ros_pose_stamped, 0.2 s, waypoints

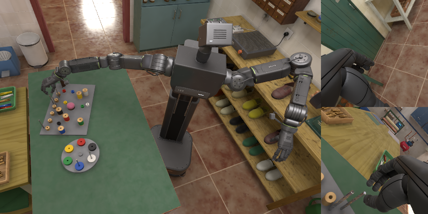R 199 -847 121, 12 -16 -98, 59 -79 20, 13, tips 12 27 104, 20 52 105, 6 52 105, -8 34 55, -18 33 50. L 393 409 334, 0 0 -100, -100 0 0, 81, tips 13 10 103, 18 -89 104, 3 -90 105, -11 -90 102, -24 -88 86. Base. Camera 920 -145 1156, -61 -1 -79, -18 98 12
right_pose: {position: {x: 0.1993, y: -0.8472, z: 0.1209}, orientation: {x: 0.944, y: 0.314, z: 0.029, w: 0.095}}
right_gripper: {position: 0.0133}
right_thumb: {thumb_x: 0.0123, thumb_y: 0.0265, thumb_z: 0.1042}
right_index: {index_x: 0.0203, index_y: 0.0524, index_z: 0.1053}
right_middle: {middle_x: 0.0057, middle_y: 0.0523, middle_z: 0.1052}
right_ring: {ring_x: -0.0084, ring_y: 0.0337, ring_z: 0.0553}
right_little: {little_x: -0.0184, little_y: 0.0326, little_z: 0.0502}
left_pose: {position: {x: 0.3925, y: 0.4095, z: 0.3336}, orientation: {x: 0.707, y: -0.707, z: -0.001, w: 0.001}}
left_gripper: {position: 0.0806}
left_thumb: {thumb_x: 0.0126, thumb_y: 0.0104, thumb_z: 0.1033}
left_index: {index_x: 0.0177, index_y: -0.0891, index_z: 0.1042}
left_middle: {middle_x: 0.0033, middle_y: -0.0895, middle_z: 0.1052}
left_ring: {ring_x: -0.0106, ring_y: -0.0901, ring_z: 0.1021}
left_little: {little_x: -0.0237, little_y: -0.0879, little_z: 0.0857}
base: {forward: 0.0000, left: 0.0000, turn_left: 0.000}

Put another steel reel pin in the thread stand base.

right_pose: {position: {x: 0.2028, y: -0.8497, z: 0.1055}, orientation: {x: 0.944, y: 0.313, z: 0.029, w: 0.095}}
right_thumb: {thumb_x: 0.0123, thumb_y: 0.0267, thumb_z: 0.1041}
right_index: {index_x: 0.0202, index_y: 0.0530, index_z: 0.1053}
right_middle: {middle_x: 0.0056, middle_y: 0.0524, middle_z: 0.1051}
right_ring: {ring_x: -0.0084, ring_y: 0.0337, ring_z: 0.0554}
right_little: {little_x: -0.0182, little_y: 0.0326, little_z: 0.0503}
left_pose: {position: {x: 0.3925, y: 0.4093, z: 0.3336}, orientation: {x: 0.707, y: -0.707, z: -0.001, w: 0.001}}
base: {forward: -0.0001, left: 0.0000, turn_left: 0.000}
